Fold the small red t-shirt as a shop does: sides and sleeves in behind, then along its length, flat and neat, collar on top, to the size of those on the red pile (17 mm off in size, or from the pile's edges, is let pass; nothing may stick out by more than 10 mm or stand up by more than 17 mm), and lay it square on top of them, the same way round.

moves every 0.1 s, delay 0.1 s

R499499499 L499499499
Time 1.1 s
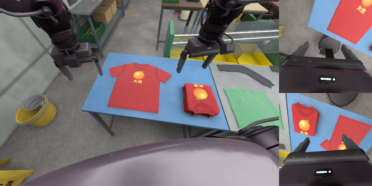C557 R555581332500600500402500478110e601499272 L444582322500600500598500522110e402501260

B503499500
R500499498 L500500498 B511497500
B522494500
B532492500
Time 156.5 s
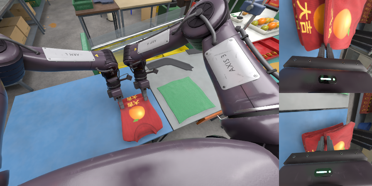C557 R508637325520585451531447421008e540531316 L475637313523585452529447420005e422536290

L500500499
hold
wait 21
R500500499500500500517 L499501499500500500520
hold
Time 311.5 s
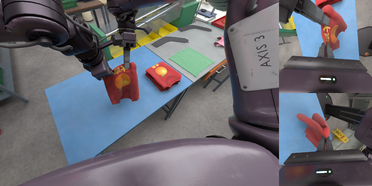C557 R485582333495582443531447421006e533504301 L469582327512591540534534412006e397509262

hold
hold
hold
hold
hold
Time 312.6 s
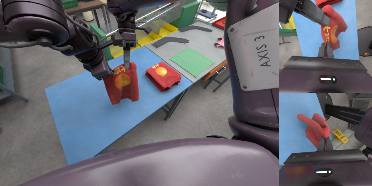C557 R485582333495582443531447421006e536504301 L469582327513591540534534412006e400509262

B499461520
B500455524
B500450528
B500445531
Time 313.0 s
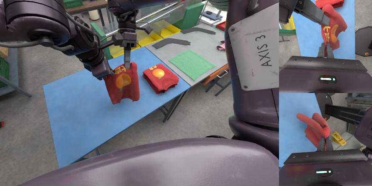C557 R485582333494582443531447421006e536504302 L469582327512591540534534412006e400509262

B500441533
B501437534
B501435536
B501434536
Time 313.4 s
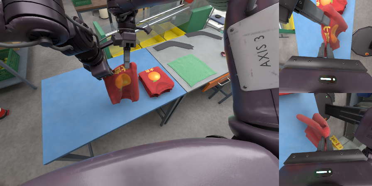C557 R485582333495582443531447421006e536505302 L469582327512591540534534412006e400509262

B500434536
B500436536
B500438535
B500441533
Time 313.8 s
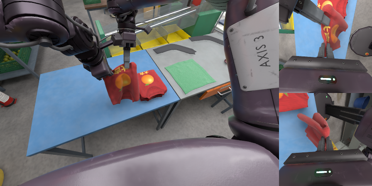C557 R485582333494582443531447421006e535505302 L469582327512591540534534412006e399509261

B500445530
B500451527
B500457524
B500463521
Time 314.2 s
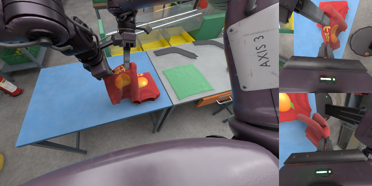C557 R485582333494582443531447421006e534505301 L469582327512591540534534412006e398509261

B500470517
B500478512
B500486507
B500494503
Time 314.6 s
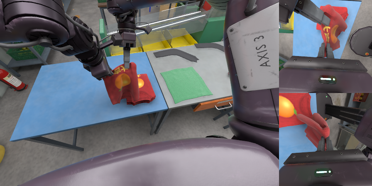C557 R485582333494582443531447421006e533505301 L469582327512591540534534412006e397509262

hold
R498499498500499500500
hold
hold
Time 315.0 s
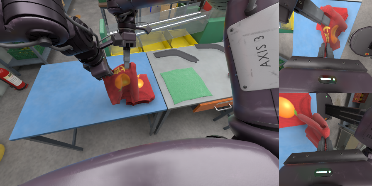C557 R485582333495582443531447421006e533504301 L469582327512591540534534412006e397509262

hold
hold
hold
hold
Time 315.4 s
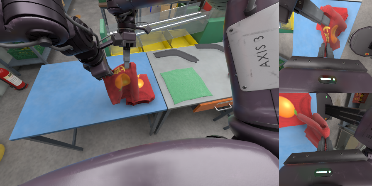C557 R485582333495582443531447421006e533504301 L469582327512591540534534412006e397509262

hold
hold
hold
hold
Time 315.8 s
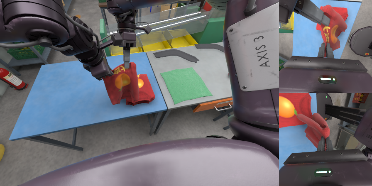C557 R485582333495582443531447421006e533504301 L469582327512591540534534412006e397509262

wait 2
R501500498500499500500 L501499498500499500500
R502500497 L502499497500498500500
R504499495500499501500 L504499496
R505499495 L504499496
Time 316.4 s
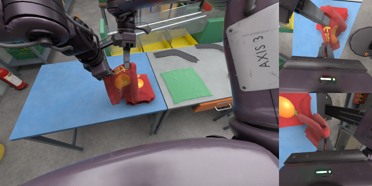C557 R485582333495582443532447421006e534504300 L469582326512591540535534413006e398508262

R506499494500500500500 L505499495
R506499493500501500500 L506499494
R506499492 L506499493500501500500
R508500491499501500500 L507500493500502500500
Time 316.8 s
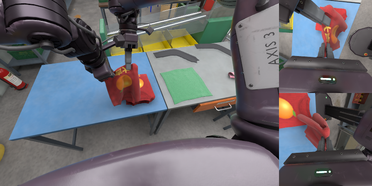C557 R487582331495582443531447421006e538503301 L471582324512591540535534413006e398508263

R509500491 L508500492
R509500491500502500500 L508500491500501500500
R509500490500502500500 L509499491500502500500
R511500489500502500500 L510500491500502500500
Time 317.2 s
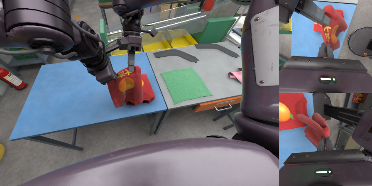C557 R491582327493582443529447420006e545502301 L474582321513591540533534412006e399507263

R511500488 L510500490500502500500
R511500488500502500500 L511500490500502500500
R512500488 L511500490500502500500
R513500489499502500500 L512500490500502500500
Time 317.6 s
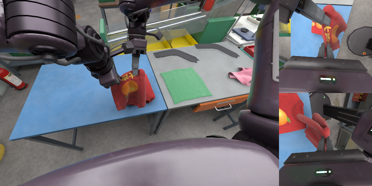C557 R495582323492582444527447419006e555502302 L479582317514591539530534411006e401507265

R512500489499502500500 L512501490500502500500
R513501488500502500500 L512501490501502500500e508496503
R514502487500502500500 L513501489501502500500
R514503487500503500500e523503498 L514502489500503500500
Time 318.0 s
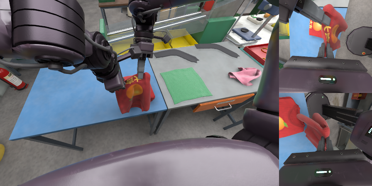C557 R501583318490582444524447419006e565503302 L484583313515591539527535410006e405505266

R515504488500503500500e523504497 L515504490500503500500
R515505488500503500500e521505497 L514506490500503500500
R514506489 L513506491500503500500
R512507490500502500500 L512506492
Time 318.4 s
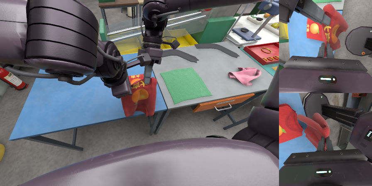C557 R507585313487582444520447418006e575505300 L490585309517591538522534409006e408504269

R510507491 L510507492500501500500
R508507493500501500500 L508508493500501499500
R507509494 L506509494500502499500
R505511494500501500500 L505511495
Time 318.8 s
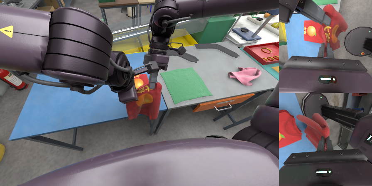C557 R512588310486582445519447417006e581508300 L494588307518591538520534408006e411505272

R504512495 L504512496
R504513497 L503512497
R502512497 L501512497
R500511498 L500511498e504502504
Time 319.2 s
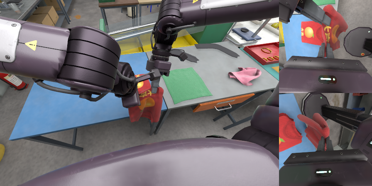C557 R514594309485582445518447417006e583511301 L496594305519591538520534408006e414508275

R499509499 L499509499e504501503
R499508499 L499508499e502504504
R499507499e499510506 L499508499
R499506499e500511506 L499507499
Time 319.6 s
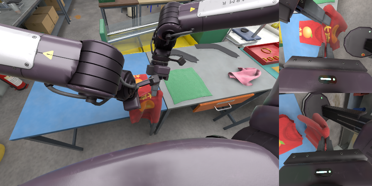C557 R514599309485582445518447417006e584514303 L496599305519591538520534408006e415509276

R500506500 L499505499
R500504499 L500504499
R499503499 L500503499
R499502499 L499502499
